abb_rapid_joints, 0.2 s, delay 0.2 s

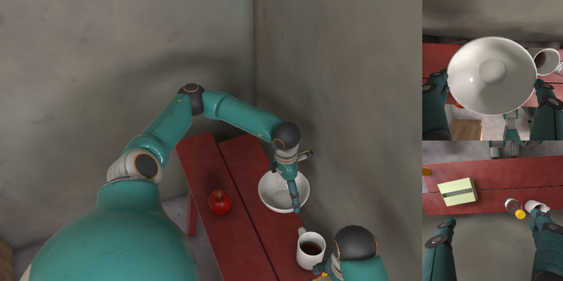R joints 121 71 -63 122 105 -98 -10, 439 -148 836, 0 0 -100, 0 100 0, 126, tips 0 -75 146, 12 74 147, -12 74 147. L joints 84 73 -47 113 -100 93 -33, 503 244 686, 3 -1 -100, -1 -100 1, 126, tips 0 80 142, 12 -78 143, -12 -80 143. Torso joints 266. Camera 142 -443 1800, 15 64 -75, 95 -31 -8
T_ROB_R: MoveAbsJ [121.1,71.1,-63.4,121.5,104.8,-97.6,-10.0], vmax, fine, tool0;
T_ROB_R: g_MoveTo 126.1;
T_ROB_R: Set_thumb [0.0,-74.9,145.6];
T_ROB_R: Set_index [11.5,73.6,146.7];
T_ROB_R: Set_middle [-11.5,73.6,146.7];
T_ROB_L: MoveAbsJ [84.2,73.0,-47.1,112.7,-99.7,92.6,-33.0], vmax, fine, tool0;
T_ROB_L: g_MoveTo 126.1;
T_ROB_L: Set_thumb [0.0,80.0,142.4];
T_ROB_L: Set_index [11.5,-78.4,143.4];
T_ROB_L: Set_middle [-11.5,-80.0,142.7];
Set_torso [266.0];

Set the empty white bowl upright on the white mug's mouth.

T_ROB_R: MoveAbsJ [121.0,71.2,-63.5,121.6,104.7,-97.4,-10.1], vmax, fine, tool0;
T_ROB_L: MoveAbsJ [92.2,58.9,-52.6,110.4,-105.8,96.3,-22.0], vmax, fine, tool0;
T_ROB_L: Set_thumb [0.0,42.8,150.8];
T_ROB_L: Set_index [11.5,-49.8,151.0];
T_ROB_L: Set_middle [-11.5,-50.6,151.3];
Set_torso [266.9];
